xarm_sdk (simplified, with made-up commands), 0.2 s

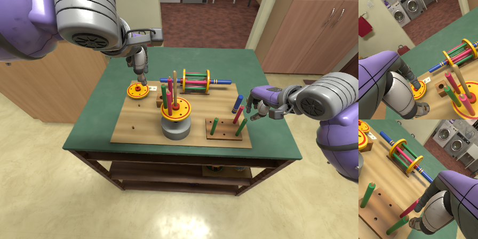R 485 -215 159, 7 1 -100, 96 26 7, 5, tips 15 32 124, 16 60 125, 6 44 74, -10 40 66. L 497 116 289, 8 -3 -100, -99 -6 -8, 17, tips 15 -24 124, 15 -70 125, 7 -44 72, -10 -40 66. Base. Head 3 53. Camera 159 4 549, 60 3 -80, 5 -100 0
right.set_servo_cartesian([485.1, -214.6, 158.5, 176.2, 0.5, 105.0])
right.set_gripper_position(43)
right.move_thumb(14.7, 32.2, 124.4)
right.move_index(15.5, 60.4, 125.2)
right.move_middle(6.2, 43.8, 74.3)
right.move_ring(-9.7, 40.1, 65.9)
left.set_servo_cartesian([496.9, 115.7, 289.3, -175.3, -1.9, -86.7])
left.set_gripper_position(155)
left.move_thumb(15.3, -24.2, 124.4)
left.move_index(15.3, -69.5, 125.1)
left.move_middle(6.6, -43.9, 71.6)
left.move_ring(-9.8, -40.3, 65.5)
base.move(0.0, 0.0, 0.0)
head.move(2.9, 53.4)

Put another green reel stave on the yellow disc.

right.set_servo_cartesian([484.4, -212.7, 148.9, 177.2, 0.3, 105.2])
right.set_gripper_position(47)
right.move_thumb(14.8, 32.0, 124.5)
right.move_index(15.1, 61.0, 125.2)
right.move_middle(6.2, 43.5, 74.4)
right.move_ring(-9.7, 40.1, 66.0)
left.set_servo_cartesian([505.2, 140.0, 287.6, -175.6, -1.4, -95.4])
left.set_gripper_position(153)
left.move_thumb(15.1, -24.5, 124.1)
left.move_index(15.2, -69.0, 125.0)
left.move_middle(6.6, -44.0, 72.9)
left.move_ring(-9.8, -40.5, 64.9)
base.move(0.0, 0.1, 0.0)
